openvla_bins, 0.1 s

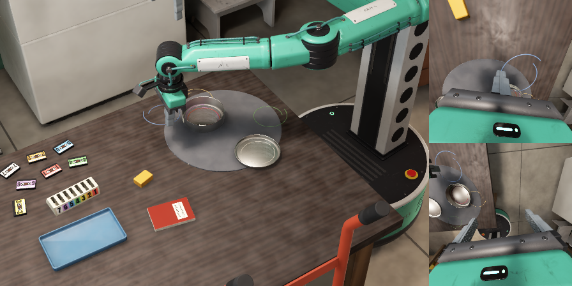R -136 -383 1995, 2 71 71, -60 -56 57, 110. L -121 -60 1936, -5 72 69, -40 -65 65, 0. Camera 1393, -2 -71 -71

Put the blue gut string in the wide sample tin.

128 128 128 128 128 128 255 128 127 126 128 128 128 0
